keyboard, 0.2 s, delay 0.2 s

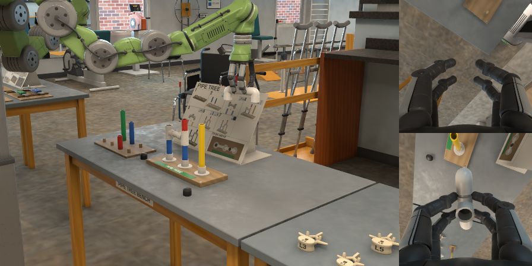R 141 281 1609, 0 100 0, 48 0 88, 21, tips 18 -19 146, 18 18 146, -18 18 145, -18 -19 146. L -536 281 2238, 0 100 0, -35 0 -94, 33, tips 18 25 146, 18 -25 147, -18 -24 147, -18 24 147. Base. Camera 1467, 0 26 97, 100 0 0

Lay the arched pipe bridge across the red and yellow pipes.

R> a1 w1 x15 L> a1 w1 x1 B -9 47 0.0
